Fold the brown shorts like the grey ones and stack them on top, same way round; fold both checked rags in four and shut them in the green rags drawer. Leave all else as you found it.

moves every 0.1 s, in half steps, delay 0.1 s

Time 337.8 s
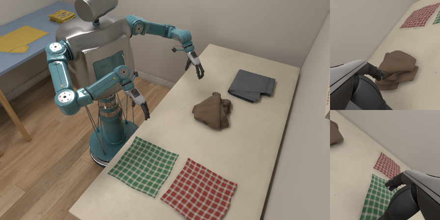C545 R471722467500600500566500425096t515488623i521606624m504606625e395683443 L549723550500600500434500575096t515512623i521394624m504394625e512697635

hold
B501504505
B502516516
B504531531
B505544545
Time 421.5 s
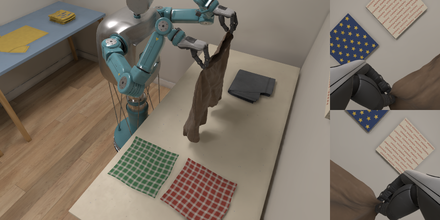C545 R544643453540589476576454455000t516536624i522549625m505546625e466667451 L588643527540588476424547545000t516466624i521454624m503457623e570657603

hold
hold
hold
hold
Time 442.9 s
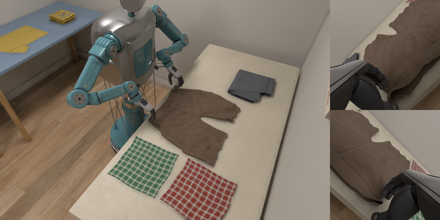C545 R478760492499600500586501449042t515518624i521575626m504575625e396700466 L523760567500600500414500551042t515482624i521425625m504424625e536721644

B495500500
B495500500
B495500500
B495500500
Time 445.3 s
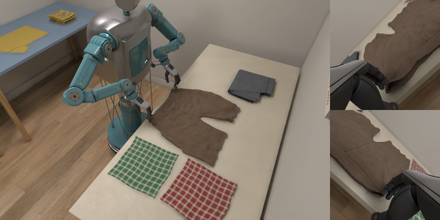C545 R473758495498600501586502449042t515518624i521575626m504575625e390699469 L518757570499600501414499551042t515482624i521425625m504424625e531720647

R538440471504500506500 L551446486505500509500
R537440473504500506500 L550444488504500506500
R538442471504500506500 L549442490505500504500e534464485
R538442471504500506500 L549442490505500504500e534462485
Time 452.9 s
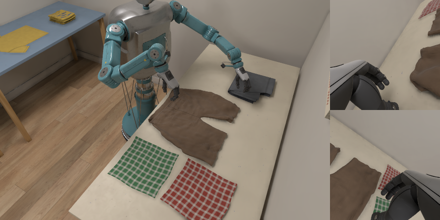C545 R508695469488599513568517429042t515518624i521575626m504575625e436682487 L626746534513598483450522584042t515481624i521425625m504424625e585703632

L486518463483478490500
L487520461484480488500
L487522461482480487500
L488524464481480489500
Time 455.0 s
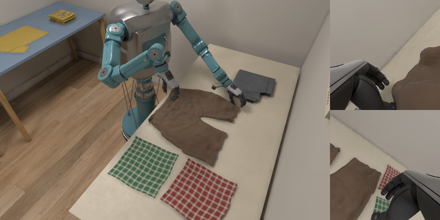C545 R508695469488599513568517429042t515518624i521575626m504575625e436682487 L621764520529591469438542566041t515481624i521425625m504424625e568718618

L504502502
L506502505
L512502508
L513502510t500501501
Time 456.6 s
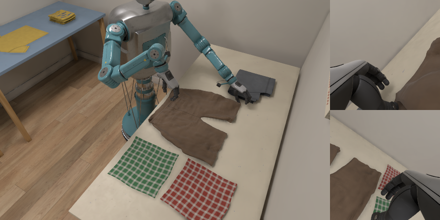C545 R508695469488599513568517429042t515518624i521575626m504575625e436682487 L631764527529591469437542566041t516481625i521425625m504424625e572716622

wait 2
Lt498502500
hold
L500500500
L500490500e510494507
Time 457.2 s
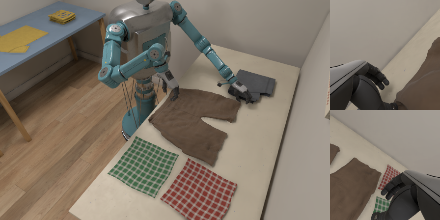C545 R508695469488599513568517429042t515518624i521575626m504575625e436682487 L632764527529591469437542566043t515482624i521425625m504424625e573715622

L501476503t499501501
L500466509506504505500t500500501
L499464517513510510500t501498500
L500466524518514513500
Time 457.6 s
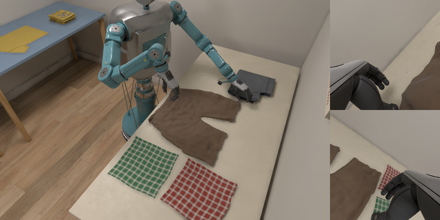C545 R508695469488599513568517429042t515518624i521575626m504575625e436682487 L632759529526592472438539568044t514483625i521425625m504424625e578711626

L499472530522516515500
L500474533523516517500
L500474533523516517500
L498474532523516517500
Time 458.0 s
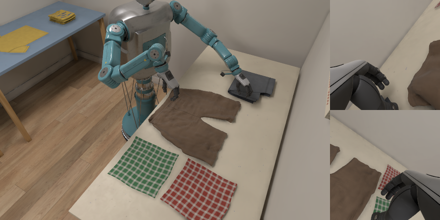C545 R508695469488599513568517429042t515518624i521575626m504575625e436682487 L631753536514598484443521579042t514481624i521425625m504424625e586701630

L497474530523516517500
L498478523517514515500
L499484517513510510500
L500492509508506506500
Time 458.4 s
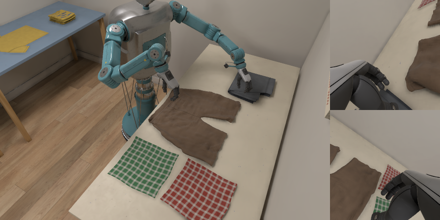C545 R508695469488599513568517429042t515518624i521575626m504575625e436682487 L630749541503600497450504587042t514481624i521425625m504424625e589696630

hold
L500500500
hold
R501502503t500497500i500502500m500502500 Lt501498500i500503500m500503500
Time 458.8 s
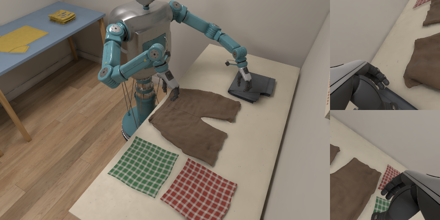C545 R508695469488599513568517429042t515518624i521575626m504575625e436682487 L630748543500600500452500588042t514481624i521425625m504424625e589695629

R504508515500496500500 L499502497500496500500t501496500i500505500m500505500
R508516530499490497500t500498500m500502500 L498504495500494500500m500505500
R512524550497486497500 L497504492500492500500t500500501i500501500m500501500
R514532564497482497500 L498504490500490500500t500495499i500503499m500502499
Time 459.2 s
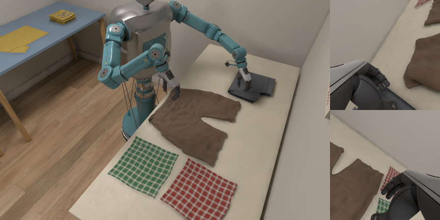C545 R510699475489599511572515433046t515516624i521577626m504577625e435685487 L630748542500600500449500586034t515478624i521430625m504429625e589695629

R516536569498480495500 L496506489500490500500t500499500i500501500m500501500
R518538570498478495500 L497506488500488500500t500497500i500502500m500502500
R517538572498478495500 L496506489500488500500t500493499i500504500m500503500
R517536572498480495500 L496506489500488500500t500500501i500499500m500499500
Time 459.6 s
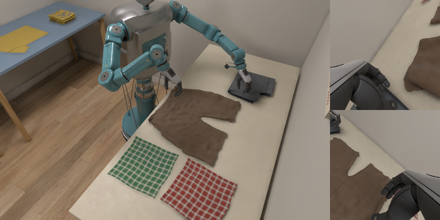C545 R514706490491599507583511445046t515516624i521577626m504578625e434691489 L629750539500600500442500581029t515475624i521432625m504431625e588696626

R516536571498480495500 L496506489500490500500t500501500m500499500
R516536569498478495500 L497506488498490499500
R516536569498478495500 L497504488498488499500
R517536572498480495500 L496506489500488500500t500501500
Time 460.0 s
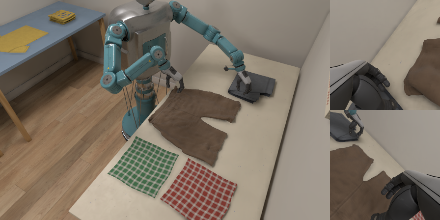C545 R517714505494600504590507458046t515516624i521577626m504578625e436697492 L628751537500600500435500576031t515476624i521430625m504430625e586697624

R517538572498480495500 L496506489500490500500
R516538569497480497500 L496506489500490500500
R516538569497480497500 L496506489500488500500
R516538569498478495500 L496506489500488500500
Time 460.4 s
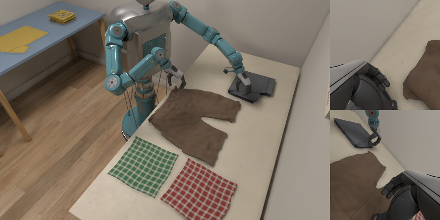C545 R521722520497600501596503471046t515516624i521577626m504578625e440703495 L628752535500600500429500571031t515476624i521430625m504430625e585698620

R515538568498480495500 L498506490500488500500
R513540568500484496500 L497508488500490500500
R513544568499490497500 L497510488500490500500
R514546566 L498510490501490498500
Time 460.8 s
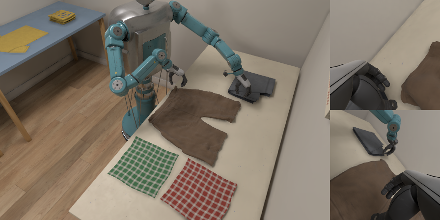C545 R523730533500600500598500483046t515516624i521577626m504578625e442708499 L627754533500600500425500566031t515476624i521430625m504430625e584698618

R512548565 L496510489500490500500
R510550564 L496512489500490500500
R509550561 L496512489500490500500
R509550561e517528534 L498512490501490498500
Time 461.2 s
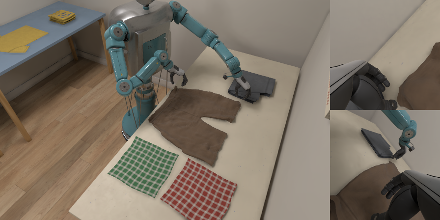C545 R526741548500600500599500483046t515516624i521577626m504578625e448718509 L626756530500600500419500559031t515476624i521430625m504430625e581699613

R508550563 L496512489500490500500
R507548561 L498512490500490500500
R508540550 L497510492500492500500
R506528536 L499508493500494500500
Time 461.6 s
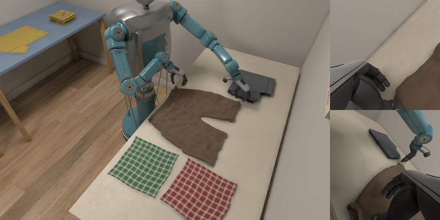C545 R527750559500600500599500483046t515516624i521577626m504578625e451723515 L626758528500600500416500554031t515476624i521430625m504430625e579699610

R502514519
hold
R500500500
hold
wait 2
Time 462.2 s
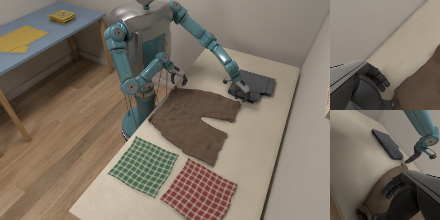C545 R528753563500600500599500483046t515516624i521577626m504578625e452725519 L626759528500600500415500552031t515476624i521430625m504430625e578699608

hold
R501502498
hold
R498500499
hold
R500500500
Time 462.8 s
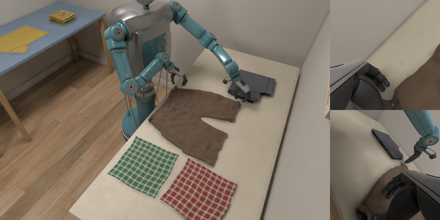C545 R528753563500600500599500483046t515516624i521577626m504578625e452725518 L626759528500600500415500552031t515476624i521430625m504430625e578699608

R499502502 L500502500
R498506504501498503500 L500504500
R495510506502496505500 L497508501
R494514508501496507500 L497512501
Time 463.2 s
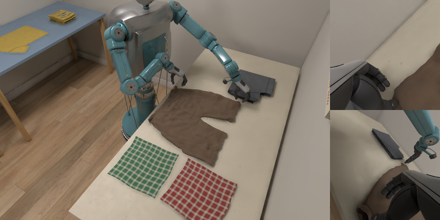C545 R528754563499600500599501484046t515516624i521577626m504578625e452725519 L626760528500600500415500552031t515476624i521430625m504430625e578699608

R493518510501496507500 L496514500
R493520510501496507500 L496514500
R492522507 L498512499
R497522503501500503500 L500512500
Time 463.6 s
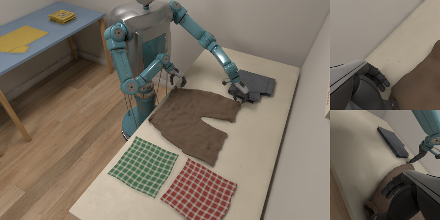C545 R526757565494600501599506487046t515516624i521577626m504578625e452726519 L625762528500600500415500552031t515476624i521430625m504430625e577700608

R498524499 L500512500
R500524500 L500512500
R500524500 L500512500
R500524500 L499512502
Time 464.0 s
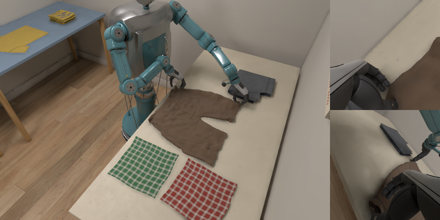C545 R526763565493600501599507487046t515516624i521577626m504578625e450727521 L625765528500600500415500552031t515476624i521430625m504430625e576701606

R500520500 L500510500
R500516500 L500508500
R500510500
L500504500
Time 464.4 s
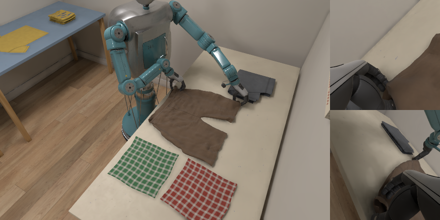C545 R526767565493600501599507487046t515516624i521577626m504578625e449728521 L625767528500600500415500552032t515476624i521430625m504430625e575701606

Ri501501500
Rm500501501
hold
Rt500505500i500495500m500496500 Lt500495500i500504500m500505500
Rm500495500
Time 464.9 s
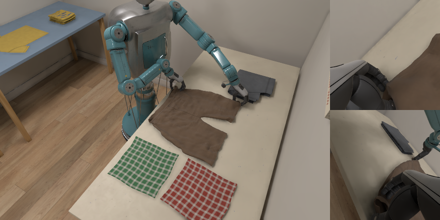C545 R526767565494600501599506487046t515516624i521577625m504577625e449728521 L625767528500600500415500552031t515476624i521430625m504430625e575701606

Rt500505500i500495500 Li500504500m500505500
Rt500505500i500495500m500495500 Lt501495500i500504500m500505500
Rt500504500i500495500m500495500 Li500504500m500505500
Rt500504500i500495500 Lt500495500i500504500m500505500
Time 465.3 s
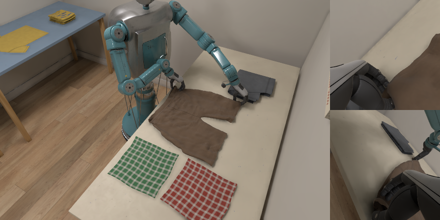C545 R526767565494600501599506487033t515523625i521571625m504570625e449728521 L625767528500600500415500552020t515472624i521436625m504438625e575701606

Rt500504500i500495500m500495500 Lt500495500i500504500m500505500
Rt500505500i500495500m500495500 Lt500495500i500504500m500505500
Rt500505500i500494500 Lt500494500i500505500m500505500
Rt500505500i500494500m500495500 Lt500494500i500505500m500505500
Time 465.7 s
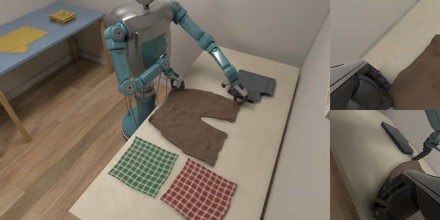C545 R526767565494600501599506487025t515527625i521567626m504566625e449728521 L625767528500600500415500552013t515469625i521440625m504443625e575701606

Rt500505500i500493500m500495500 Lt501493500i500505500m500505500
Rt500505499i500493499m500495500 Lt501492499i500505500m500506500
Rt500506500i500492499m500495500 Lt501497499i500505500m500506500
Ri500492499m500495500 Li500506500m500506500
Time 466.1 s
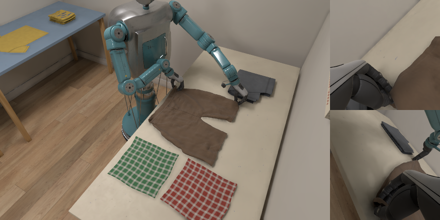C545 R526767565494600501599506487013t516532624i521561626m504560625e449728521 L625767528500600500415500552001t515464625i521446626m504450626e575701606

Rt500505500m500495500 Li500506499m500504499
Rt499506499i500493499m500494499 Lt500497499m500502499
Rt499506499i500493499m500494499 Lt501486496i499507497m501505497
Rt500506499m500494499 Lt503474490i498514493m501508495
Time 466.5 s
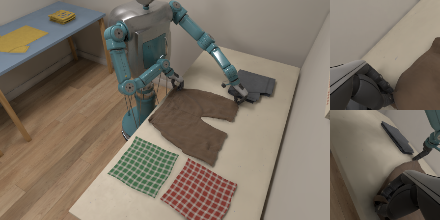C545 R526767565494600501599506487004t515537625i521555626m504555626e449728521 L625767528500600500415500552000t515465625i521450625m504453626e575701606

Rt500505500i500494500m500494500 Lt504467485i498519490m501511494
Rt500506500i500494499m501493500 Lt504468485
Rt500501499i500493498m501498499
Rt501511496i499493497m501495497 Li498521489
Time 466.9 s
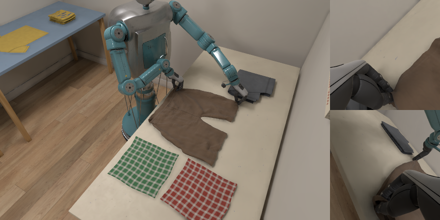C545 R526767565494600501599506487001t515537626i522553626m504553627e449728521 L625767528500600500415500552000t514462624i520449626m505457624e575701606

Rt502524491i498486494m501491495
Rt504534485i497479490m501487493 Lt504468485
Rt504535484i496477489m500488494
Ri496477489
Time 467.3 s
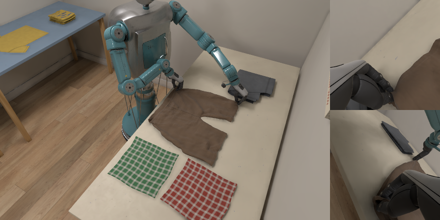C545 R526767565494600501599506487000t515539625i522552626m505550625e449728521 L625767528500600500415500552000t515462624i522449626m505457624e575701606

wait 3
L500504500
hold
hold
R498496499 L498494499
R499490497501500503500 L498482499499500497500e512494512
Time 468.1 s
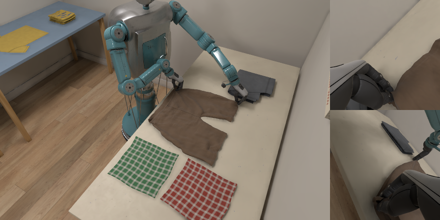C545 R526766565493600501599507487000t515540625i522553626m502548624e449728521 L625766528500600500415500552000t515461624i522449626m505458623e575701606

R501480498500500504500i497476488 L498470499497500497500e518492517
R502472496500500504500e520488490 L499460497497500497500i497521490
R500470496500500504500 L496454494495500496500
R499470493500500504500 L494452493494500493500
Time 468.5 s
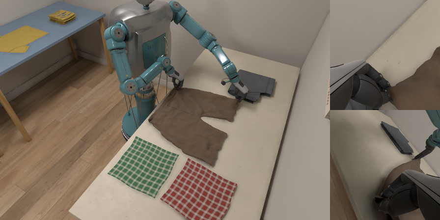C545 R526761564490600501599510487000t514541625i521553626m502547624e452726519 L624759527503600498415504552000t515460624i521448626m505459622e579700610

R496474494500500504500 L491454491494500495500
R497474492500500504500 L492456490494500495500i498522489
R497476492500500504500 L489458486494500495500
R497476492 L490458489494500495500
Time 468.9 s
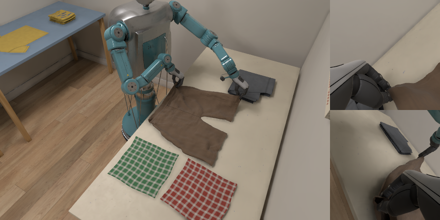C545 R525756563487599501598513487000t514541625i521553626m502547624e454724518 L622749524507599493415510552000t515460624i521449626m505459622e581699612

R495476491501500503500 L490458489494500495500
R495476491500500504500 L490458489492500494500
R496476489500500504500 L487458485492502494500
R496476489500500504500 L485460484492502494500
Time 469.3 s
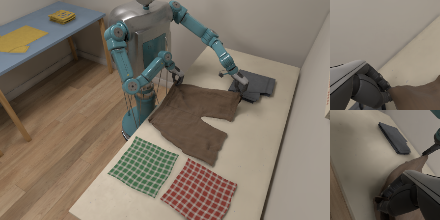C545 R524751561485599502598515487000t514541625i521553626m502547624e455723516 L620740522511599487416516552000t515460624i521449626m505459622e582697613

R494476489 L484462482492502494500e505488498
R494478489500500504500 L481466480494504495500
R495480487 L480466477494504493500
R495478487500500504500 L478468477493504492500
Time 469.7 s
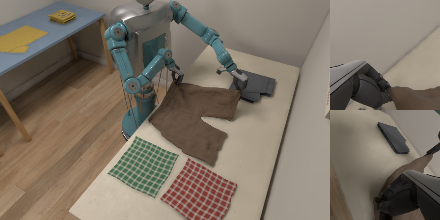C545 R523746558483598502598517487000t514541625i521553626m502547624e456721515 L617733518515597483418522552000t515460624i521449626m505459622e583696613

R493478486502500505500 L480466477493504492500
R493478486 L480468477492504494500
R494484489501500503500 L482474481494504495500
R497488492 L488480488495504496500
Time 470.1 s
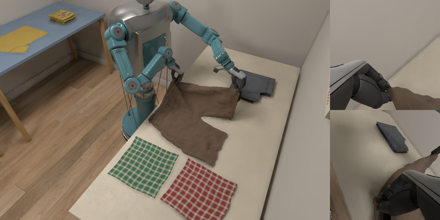C545 R521742555480598503597520487000t514541625i521553626m502547624e457719513 L612726512520595476421530553000t515460624i521449626m505459622e582695610

R500494496499500502500 L494488495
hold
hold
hold
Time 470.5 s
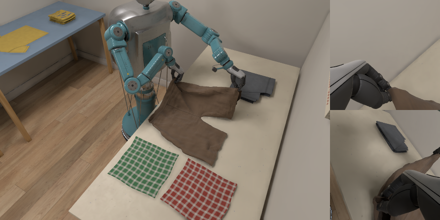C545 R521741555479598502597521487000t514541625i521553626m502547624e457718512 L612724512521595475422531554000t515460624i521449626m505459622e582695610

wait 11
B503495497
B509486490
B517475482
B524464475
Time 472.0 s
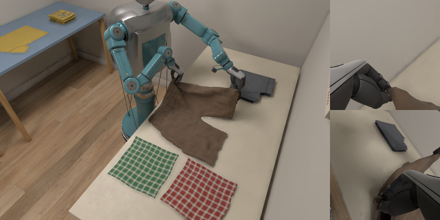C545 R519741550479598503597521485000t514541625i521553626m502547624e453718506 L609724505520595475423531555000t515460624i521449626m505459622e580695600

B529456470
B531452467
B531452466
B529455468
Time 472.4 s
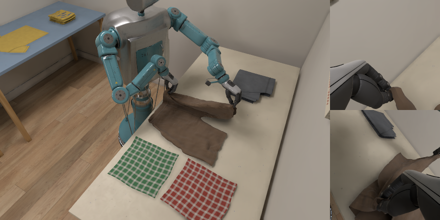C545 R509741525480598505595521477000t514541625i521553626m502547624e441718489 L594724473518595473428531562000t514460624i521449626m505459622e575695574

B525462472
B519471479
B512483487
L503498503 B504494495
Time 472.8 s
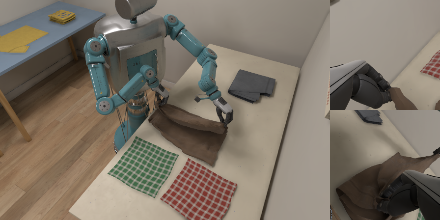C545 R496741501480598507593521469000t514541625i521553626m502547624e425718472 L576724442516595472433531568000t514460624i521449626m505459622e566695545

hold
hold
hold
hold
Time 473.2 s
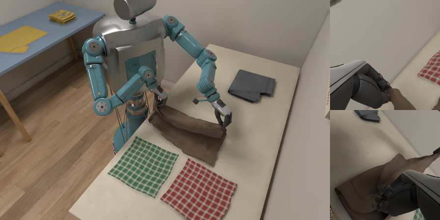C545 R495741500480598506593521468000t514541625i521553626m502547624e424718471 L575724440515595472434531568000t514460624i521449626m505459622e565695542

hold
hold
hold
hold
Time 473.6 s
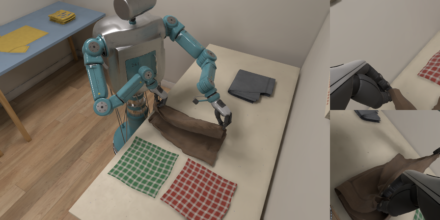C545 R495741500480598506593521468000t514541625i521553626m502547624e424718471 L575724440515595472434531568000t514460624i521449626m505459622e565695542

hold
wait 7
R496502498 L495504496498502499500
R491506496 L492512490498504499500
R487510494501500503500 L486520483497508497500
